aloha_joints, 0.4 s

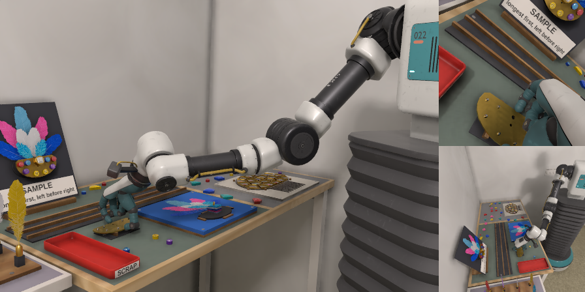R joints 37 4 48 -30 -66 64, 601 -354 9, 0 0 -100, 53 -85 0, 29, tips 16 16 109, 16 77 109, 7 44 68, -10 41 61, -21 41 55. Torso joints 388. Base. Camera 773 642 391, -38 -91 -18, -92 38 4
[0.650, 0.069, 0.839, -0.522, -1.145, 1.125, 0.31, 0.016, 0.016, 0.109, 0.016, 0.077, 0.109, 0.007, 0.044, 0.068, -0.010, 0.041, 0.061, -0.021, 0.041, 0.055, 0.388, 0.000, 0.000, 0.000]

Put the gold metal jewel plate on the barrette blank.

[0.625, 0.072, 0.971, -0.498, -1.238, 1.069, 0.27, 0.016, 0.018, 0.109, 0.017, 0.075, 0.108, 0.007, 0.044, 0.068, -0.010, 0.041, 0.059, -0.021, 0.041, 0.055, 0.388, 0.000, 0.000, 0.000]
